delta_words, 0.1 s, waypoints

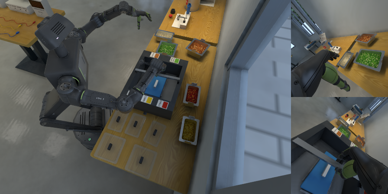R 74 911 781, -1 100 -2, 30 2 95, 14, tips 14 32 124, 23 62 125, 6 62 125, -10 43 56, -22 42 51. L -13 808 1215, 27 96 2, -80 24 -55, 96, tips 15 12 123, 21 -106 124, 4 -106 125, -13 -107 122, -28 -104 102. Base. Camera 1065, -1 84 54, 100 1 0

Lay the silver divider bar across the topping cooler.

R left 1 down 8 tipaway 1 cw 3 close 14t503524491i499488496m500488495r500499501l501499501 L near 1 tipaway 0 B500499500
